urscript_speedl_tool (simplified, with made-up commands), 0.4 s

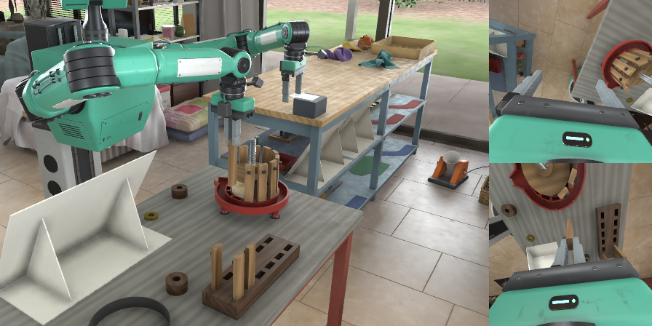R -25 478 1215, 0 100 0, 81 0 -59, 11. L 171 464 1614, 0 100 -1, -44 -1 -90, 110. Base. Camera 768, 1 41 91, 100 -2 0

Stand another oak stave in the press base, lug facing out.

right: speedl(in_tool([0.188, -0.138, -0.033, 0.00, 0.01, 0.04]), a=5)
right: rq_move(255)
left: speedl(in_tool([0.000, -0.001, 0.000, 0.00, 0.00, 0.00]), a=5)
left: rq_move(0)
set_base([0.000, 0.000, 0.000])
